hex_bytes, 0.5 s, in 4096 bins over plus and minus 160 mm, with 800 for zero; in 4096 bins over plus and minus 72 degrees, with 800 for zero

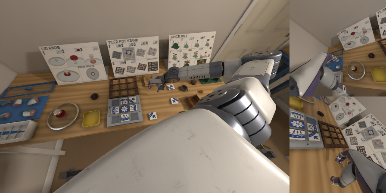R 72 591 450, -1 100 0, -82 -1 57, 51, tips 15 14 124, 24 79 125, 7 80 126, -10 41 66, -22 39 59. L -496 213 159, 0 100 0, 57 0 -82, 96, tips 15 12 123, 21 -106 124, 4 -106 125, -13 -107 122, -28 -104 102. Base. Head -35 57. Camera 661, 0 84 54, 100 0 0

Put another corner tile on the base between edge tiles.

35255D81D8017F9AFA770800800800800800800800800800800800800800800800800800800800800800000800800800800800800800800800800800800800800800800800800800800
